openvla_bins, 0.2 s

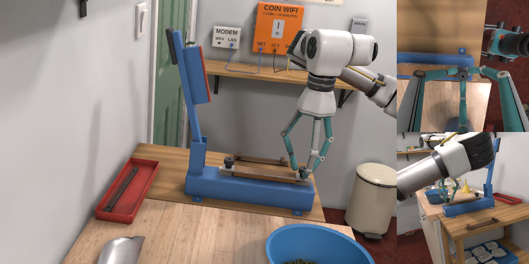R 253 89 1002, -8 92 39, 82 28 -50, 28, tips 0 -20 199, 17 10 199, -18 10 200. Camera 545, 8 -92 -39

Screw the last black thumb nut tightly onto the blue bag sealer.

127 128 128 134 47 95 41 128 128 128 128 128 128 128 128 128
